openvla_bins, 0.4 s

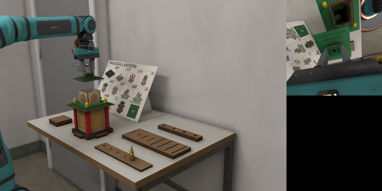R -261 -103 1418, 3 97 25, -77 18 -61, 35. Camera 502, -2 -97 -25

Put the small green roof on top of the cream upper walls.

140 140 75 128 121 127 3
